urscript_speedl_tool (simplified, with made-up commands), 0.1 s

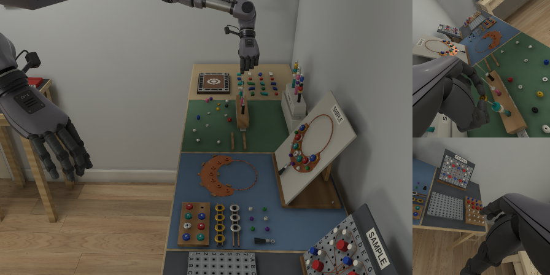R -275 403 551, 0 100 0, 87 0 -49, 96, tips 15 -12 123, 26 105 124, 5 106 125, -16 106 122, -40 102 103. L 143 613 1393, 0 100 -3, -1 3 100, 2, tips 15 -32 109, 22 -55 110, 5 -44 67, -12 -41 60, -27 -39 54. Base. Camera 777, -1 55 83, 100 1 0

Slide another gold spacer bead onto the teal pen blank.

right: speedl(in_tool([0.000, 0.000, 0.000, 0.00, 0.00, 0.00]), a=5)
right: rq_move(0)
right: set_thumb([0.000, 0.000, 0.000])
right: set_index([0.000, 0.000, 0.000])
right: set_middle([0.000, 0.000, 0.000])
right: set_ring([0.000, 0.000, 0.000])
right: set_little([0.000, 0.000, 0.000])
left: speedl(in_tool([-0.001, 0.003, 0.032, 0.00, 0.00, 0.00]), a=5)
left: rq_move(255)
left: set_thumb([0.000, 0.000, 0.000])
left: set_index([0.000, 0.000, 0.000])
left: set_middle([0.000, 0.000, 0.000])
left: set_ring([0.000, 0.000, 0.000])
left: set_little([0.000, 0.000, 0.000])
set_base([0.000, 0.000, 0.00])
